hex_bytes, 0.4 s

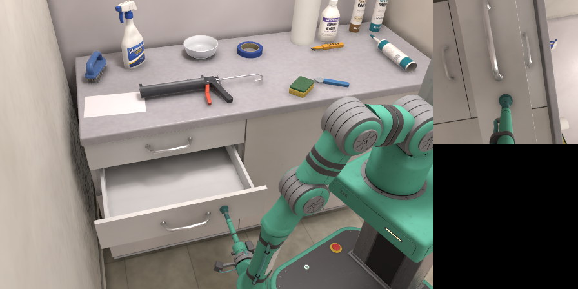R 38 1130 978, -28 0 96, 0 -100 0, 0. Camera 1713, 1 65 76, 100 -1 0

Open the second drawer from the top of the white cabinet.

8037FF6677F97F77FF000
